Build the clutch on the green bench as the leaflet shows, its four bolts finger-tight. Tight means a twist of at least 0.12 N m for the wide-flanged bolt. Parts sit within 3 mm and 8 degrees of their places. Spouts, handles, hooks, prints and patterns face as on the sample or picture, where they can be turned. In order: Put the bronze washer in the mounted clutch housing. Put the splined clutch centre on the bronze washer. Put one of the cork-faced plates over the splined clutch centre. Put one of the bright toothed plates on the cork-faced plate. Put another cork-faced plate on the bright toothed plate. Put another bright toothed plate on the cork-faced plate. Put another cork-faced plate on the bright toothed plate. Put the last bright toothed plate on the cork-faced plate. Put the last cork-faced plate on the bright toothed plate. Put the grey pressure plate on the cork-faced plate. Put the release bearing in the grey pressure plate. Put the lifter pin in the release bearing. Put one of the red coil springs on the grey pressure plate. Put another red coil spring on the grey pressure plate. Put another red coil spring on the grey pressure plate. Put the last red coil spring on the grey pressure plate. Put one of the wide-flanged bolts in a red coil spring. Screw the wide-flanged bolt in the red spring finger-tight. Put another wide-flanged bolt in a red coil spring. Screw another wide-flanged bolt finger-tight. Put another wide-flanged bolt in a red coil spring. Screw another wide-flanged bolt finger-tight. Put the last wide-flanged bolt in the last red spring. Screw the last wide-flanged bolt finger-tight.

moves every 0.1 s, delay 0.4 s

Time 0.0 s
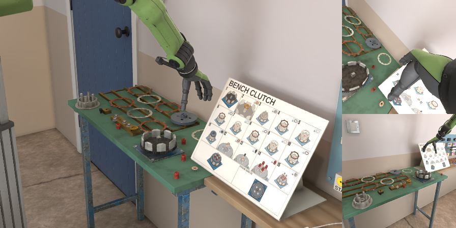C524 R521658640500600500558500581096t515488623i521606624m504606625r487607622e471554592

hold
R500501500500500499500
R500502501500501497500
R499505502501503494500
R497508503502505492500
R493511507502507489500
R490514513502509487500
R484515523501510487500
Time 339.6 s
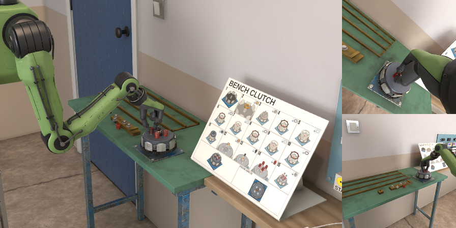C524 R485691658502600499581499558006t515533624i516562626m506545563r490542556e410679613

Ri499501500m500500506r500498506
Rm500499504r500498506
Rm500498504r500499505
Rm500499504
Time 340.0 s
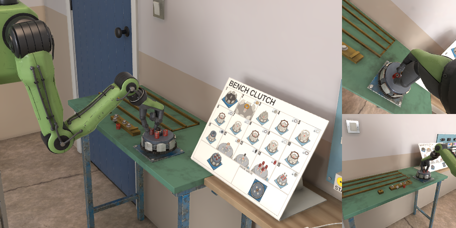C524 R485691658502600499581499558010t515530624i516565626m506545563r490542557e410679613

Rm500499503
Rt500499500m500500502
R500497500m500500502
R500493500
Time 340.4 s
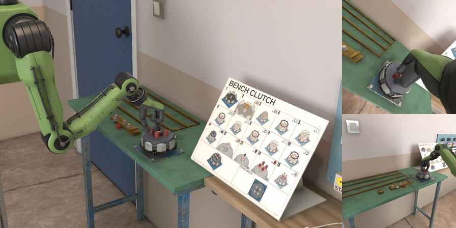C524 R485691658502600499581499558011t515529624i515566626m507543570r490540565e410679613

R498487500m500501501
R495481500501500500500m500501501
R492483500501500501500
R491491500501499501500
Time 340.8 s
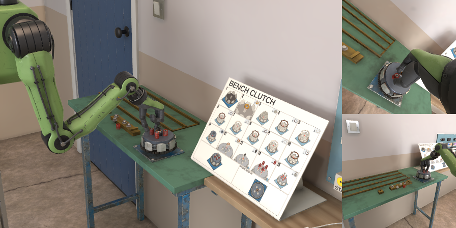C524 R485690658502600499581499558011t515528624i515566626m507542573r490540566e410679613

R493497500
R496499500
hold
hold
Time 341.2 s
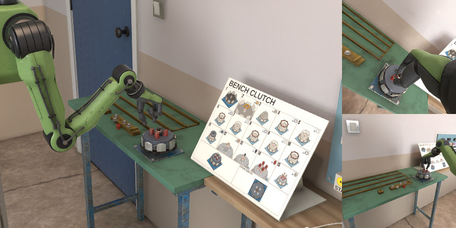C524 R482684658501600501581499558012t515528624i515566626m507543574r490540566e411678615

hold
B500500505
B498500516
B496500532
R500500501 B495500547
B494500559
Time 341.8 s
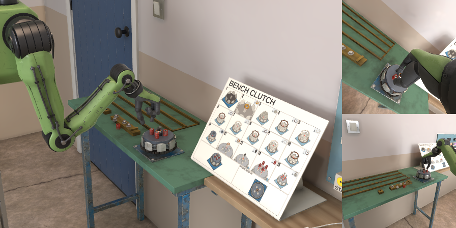C524 R481684658501600501581498559012t515528624i515566626m507543574r490540566e410678615

R500500501 B492500568
R500500501500499500500 B491499573
B492499574
B492499570
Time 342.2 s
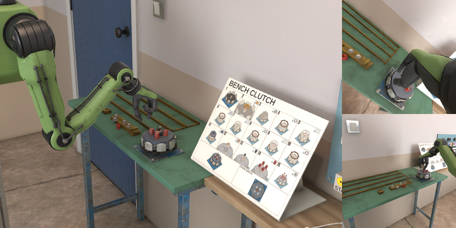C524 R477684667501600501576498565012t515528624i515566626m507543574r490540566e410678618

R500500500 B493500564
B494500554
B495500542
B497500527
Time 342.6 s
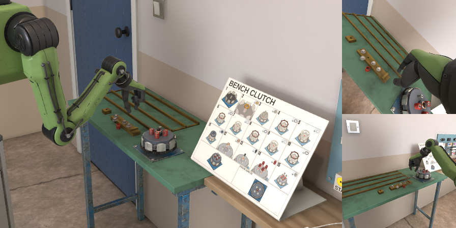C524 R464684688501600501560498580012t515528624i515566626m507543574r490540566e408678627

B499500512
R501500499500501500500
hold
hold
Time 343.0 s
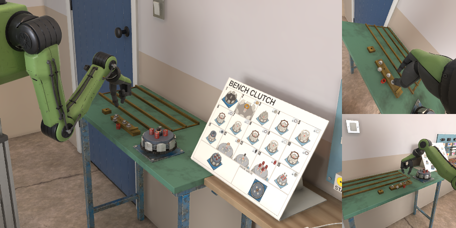C524 R451684702501600501546499589012t515528624i515566626m507543574r490540566e406678632

hold
hold
hold
R500505500
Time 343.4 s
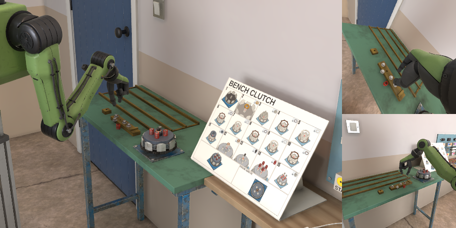C524 R449684704501600501545498589012t515528624i515566626m507543574r490540566e406678633

R500510500
R500520500500501500500
R500529500
R501536499500501500500
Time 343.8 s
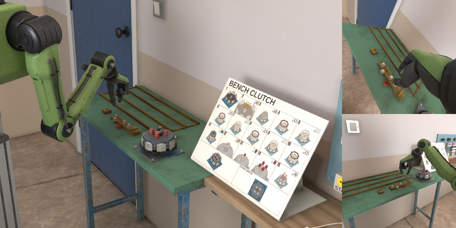C524 R449684703501600501545498589012t515528624i515566626m507543574r490540566e406678633

R501536499500502500500
R500530499
R500522500
R500515500
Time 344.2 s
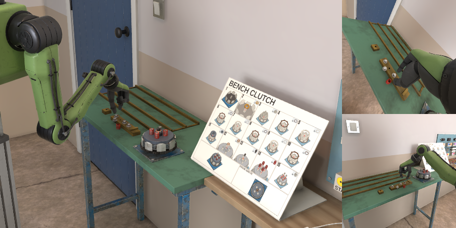C524 R449693703501600501546499589012t515528624i515566626m507543574r490540566e403679629

R500510500
R500505500
hold
hold
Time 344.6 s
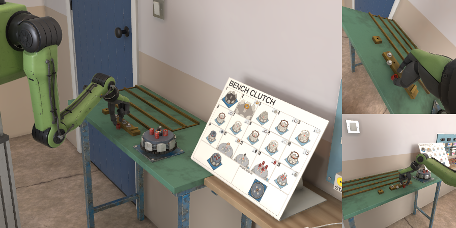C524 R449705703501600501547499588012t515528624i515566626m507543574r490540566e401680624

Rt500505500i500494500
hold
R500502499i501493500
Rt500504500
Rt500502499i500497499
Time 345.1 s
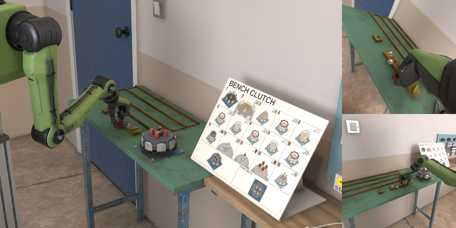C524 R449706703501600502547498588011t515528624i515565626m507543574r490540566e400680623

Rt501506498i501494498m500500498r500500498
Ri501493498m500500497r500500497
Rt501507498m500500497r500500497
Rt501506499m500500497r500500497
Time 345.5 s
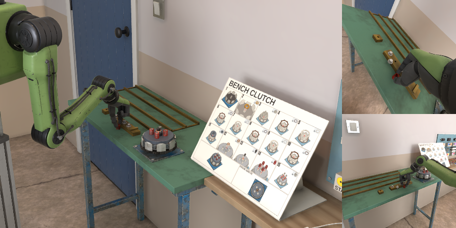C524 R449707703501600501547498588005t515532625i516560626m507543574r490540566e400680623

hold
Rm500500497r500501498
R499501499
R497501498
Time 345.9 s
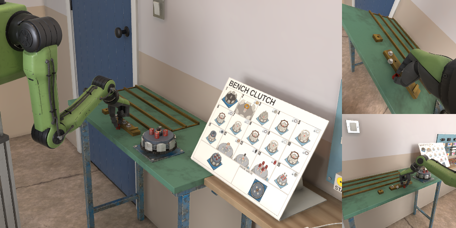C524 R449707703501600501547499588004t515532624i516559626m507544571r490540563e400680623

R495501497500499500500m500500498r500501498
R494501497
R495501498
hold
hold
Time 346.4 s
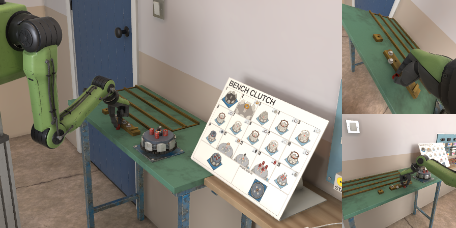C524 R449707703501600501547499588004t515532624i516559626m507544568r490541560e400680622

hold
Rt500503499i500497499
Rt500501500i500499500
Rt500498500i500502500
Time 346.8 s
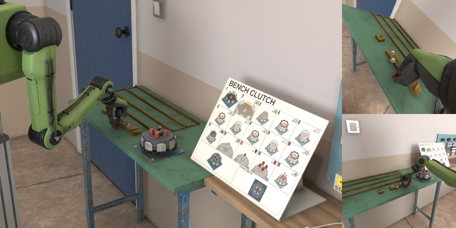C524 R447707702501600501546498589004t515532624i516559626m507544566r490542558e398680621

Rt500497500i500503500
R500500500t500496500i499504500
Ri499504500
Rt500499500m500499503r500499504
Rt500501500m500498504r500499505
Rm500498504r500499505
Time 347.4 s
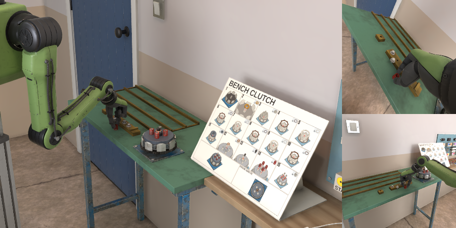C524 R447707702501600501546499589008t515530624i516562626m507544566r490542558e398680621

Ri500500499m499500502r500499504
R500501500m499500502
R499503499
Rm500501502
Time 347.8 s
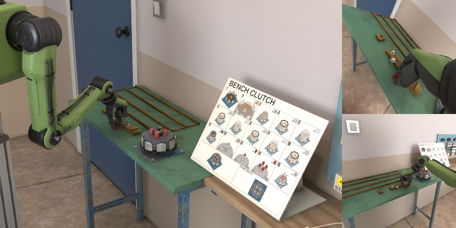C524 R447707702501600501546499589011t515528624i515565626m507542570r490541563e398680621

R499502499
hold
Rm500501501
Rm500501501
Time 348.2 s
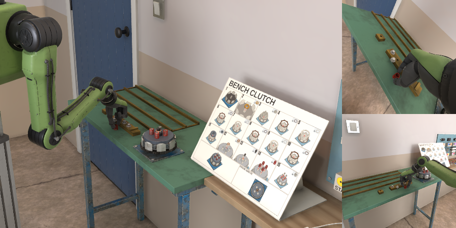C524 R447708702501600501546499589010t515529624i515565625m506542572r490540566e398680621

Rt500505500i500496500m500501501
hold
Rt500505500i500496500
Rt500504500i500496500
Rt500502499i500498499
Rt501506498i501494498m500500499r500501499
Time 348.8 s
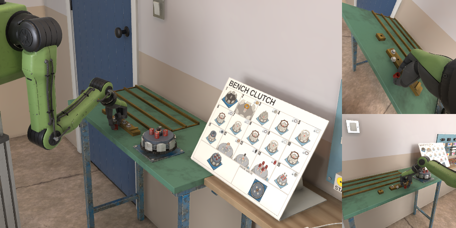C524 R447708701501600501546499589009t515530625i515565625m506543574r490540566e398680621

Rt501511496i502490496m500500497r500500497
Rr500500497
Rt501511497i501490497m500500497r500500497
Rm500500497r500500497
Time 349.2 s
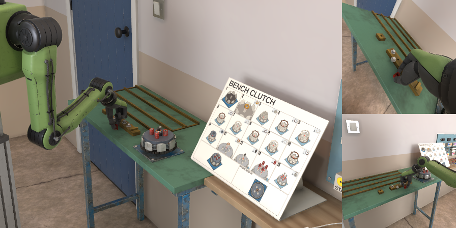C524 R447708701501600501546499589005t515533625i515562626m506544574r490540566e398680621

Rm500500497r500500497
Rt501510497m500500497r500500497
hold
R500498500m500500497r500501497
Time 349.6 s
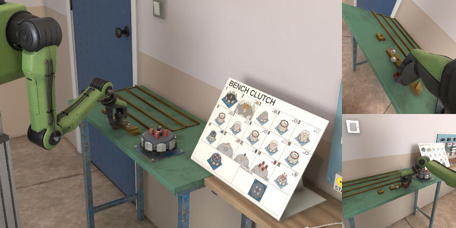C524 R447708701501600501546499589003t515534624i516561625m506544571r490540562e398680621

R500495500
R500490501m500500497
R500486501500499500500m500500497r500501499
R500478499
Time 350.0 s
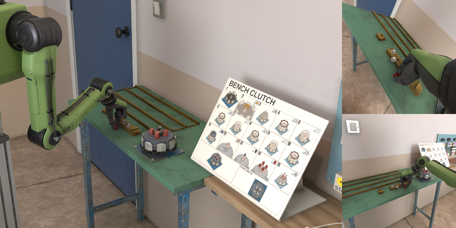C524 R447708701501600501546499589003t515535624i515561625m507544567r490540559e398680621

R502468498500500500500
R508462493500503500500
R517464486500509500500
R524471480500514500500
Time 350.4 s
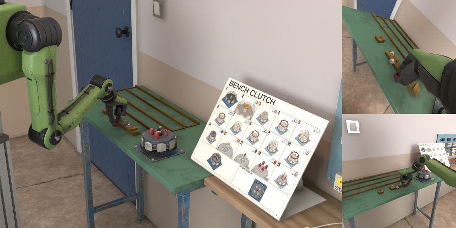C524 R447704702501600501546499589003t515535624i515561625m507544564r490542556e398680622

R528481477500516500500
R529489476499517500500
R529495476499518500500
R528498477500518500500
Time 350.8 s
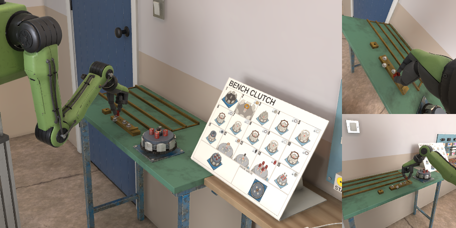C524 R450690698501600502551498586003t515535624i515561625m507544563r490542556e405680624

R527500477500518500500
R527500477499517500500
R527500477499517500500
R527499478500518499500
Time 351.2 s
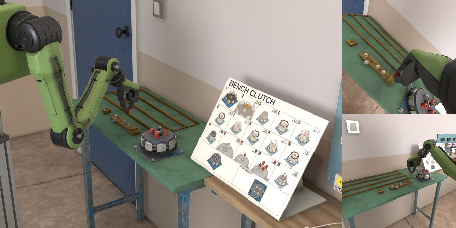C524 R462684689501600501570499571003t515535624i515561625m507544563r490542556e419679617

R526500479500518500500
R524500479500517500500
R523499480500517500500
R523499480500518500500
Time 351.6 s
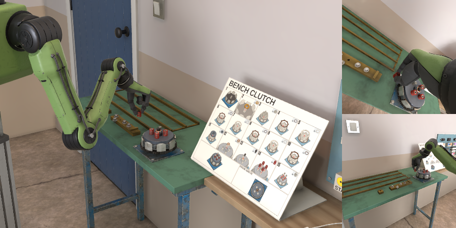C524 R473684679501600500586499551003t515535624i515561625m507544563r490542556e430676608

R523499482500517500500
R519499484499515500500
R514499488500511500500
R508500492500507500500
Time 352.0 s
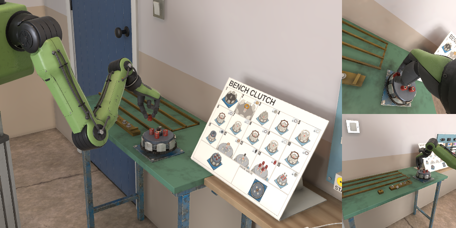C524 R483685671501600500596499527003t515535624i515561625m507544563r490542556e439671601

hold
R501499499
hold
R500500500500500500500
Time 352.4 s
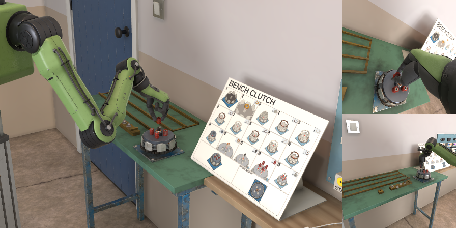C524 R491684664501600500600499505003t515535624i515561625m507544563r490542556e445667599

R500501500
R499504500500498500500
R499506500500497499500
R499506500
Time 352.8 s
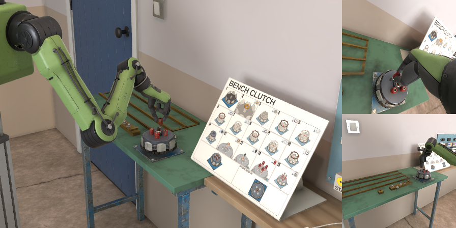C524 R492684664501600500600499503003t515535624i515561625m507544563r490542556e446667598

R500505500500498500500
R500506500500498500500
R500506500500498500500
R500506500500498500500
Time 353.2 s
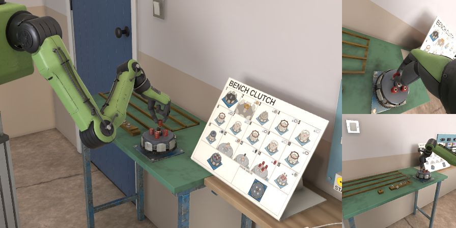C524 R492686663502600500600498505003t515535624i515561625m507544563r490542556e445667597

R500505500500498500500
R500505500
R500506500500498500500
R499505500
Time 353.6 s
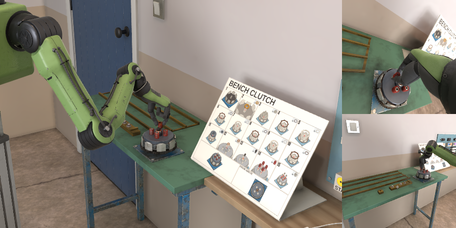C524 R492688663502600500600498508003t515535624i515561625m507544563r490542556e444667596

hold
hold
hold
Rt501509497i501491497m500501500r500501500
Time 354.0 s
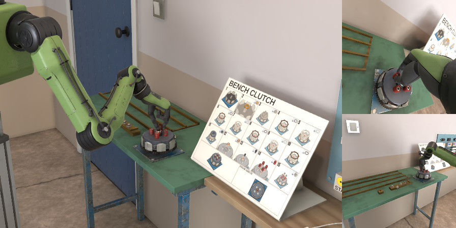C524 R492691663502600500599498511003t515535624i515561625m507544563r490542556e443667595

Rt501504499i501496499
Rt500499500i500501500m500499500r500499500
Rt500498500i500502500m500499500r500499500
Rt500497500i500503500
hold
Rt500497500m500500502r500500502
Rt500497500m500499506r500499505
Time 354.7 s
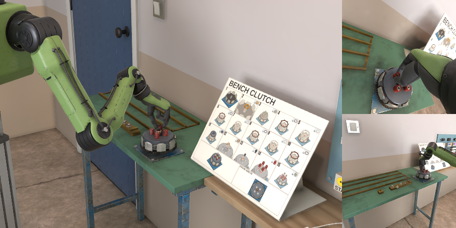C524 R492691663502600500599498511005t515533624i516563625m507544563r490542556e443668594

Rm500499508r500498506
Rm499500507r500499506
Rr500500505
Ri499500500m500500502
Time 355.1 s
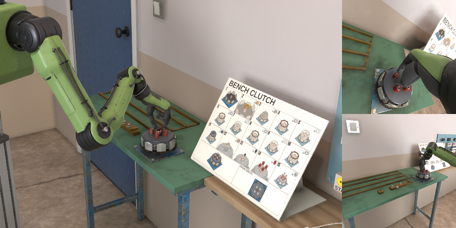C524 R492691663502600500599498511009t515530624i516565625m507544564r490542557e443668594

Rm500500502r500500502
hold
R500496500500501500500m500501502
R500490500500502500500
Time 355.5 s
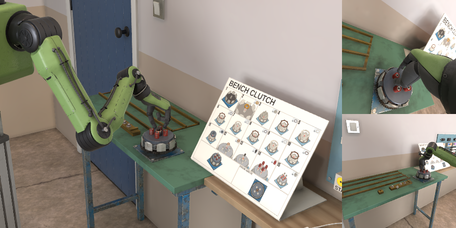C524 R492691663502600500599498511011t515529624i516565625m506543572r490540565e443668594

R497484505500501500500
R492480510500497500500
R487485516500491500500
R483493521500485500500
R481499524500483501500
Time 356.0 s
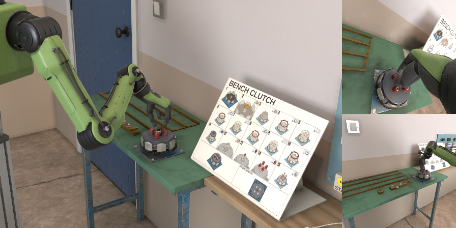C524 R492688663502600500600498509011t515529624i515566625m506544574r490540566e444667595

R479500525500482501500
R479500527500482500500
R478500528500482500500
R477501529500482500500
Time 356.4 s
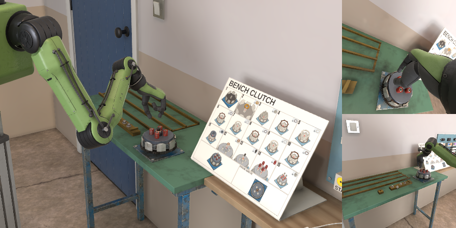C524 R486683671502600500597498524011t515529624i515566625m506544574r490540566e442670601

R476501529500482500500
R476500530500482500500
R475500531500482501500
R474501532500482501500
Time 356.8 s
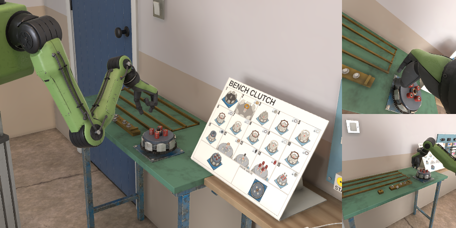C524 R478683682501600500587499549011t515529624i515566625m506544574r490540566e434674610

R474502532500482500500
R475509531500482500500
R475517531500483500500
R480526523500488501500
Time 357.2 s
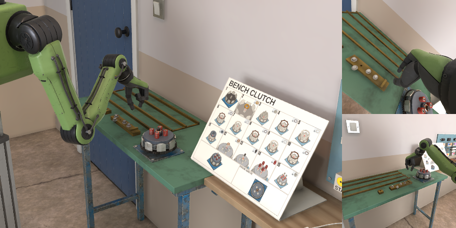C524 R468684694501600500571499570011t515529624i515566625m506544574r490540566e425677622

R488532514500494501500
R495528506500498500500
R498519501
R499509500
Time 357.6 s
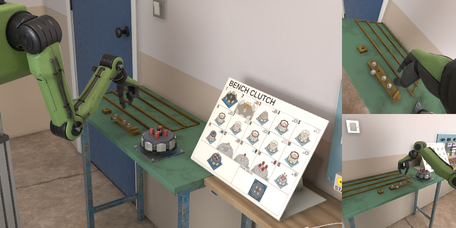C524 R457689707500600500552500586011t515529624i515566625m506544574r490540566e414678633

hold
R500500500500500500500
R500500500
hold
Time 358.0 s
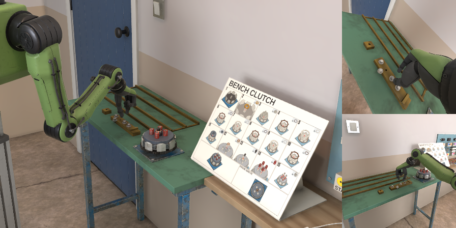C524 R455699709500600500549500587011t515529624i515566625m506544574r490540566e408678632

R500503500
R500508500
R500513500
R500515500
R500513500
R500510500
